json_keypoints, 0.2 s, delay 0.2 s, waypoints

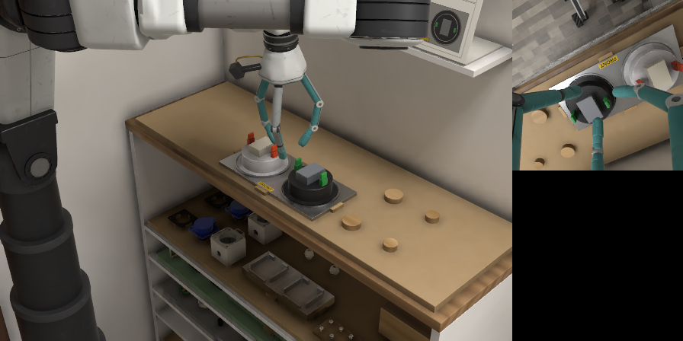R 436 -174 989, 7 0 -100, 84 53 6, 46, tips 0 -30 200, 25 15 200, -25 15 199. Base. Camera -375 -999 1688, 56 63 -55, 74 -67 -2
{"arm": {"points": [427.8, -174.1, 1108.7, 408.4, -191.5, 987.0, 464.4, -156.3, 991.1], "thumb": [0.0, -30.2, 200.0], "index": [25.2, 14.8, 199.6], "middle": [-25.1, 14.8, 199.5]}, "base": [0.0, 0.0, 0.000]}

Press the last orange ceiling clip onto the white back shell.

{"arm": {"points": [399.4, -285.7, 1125.6, 370.8, -308.7, 1003.7, 442.7, -263.9, 1007.9], "thumb": [0.0, -38.3, 199.0], "index": [33.5, 19.2, 199.6], "middle": [-33.4, 19.2, 199.5]}, "base": [-0.1, -0.2, 0.000]}
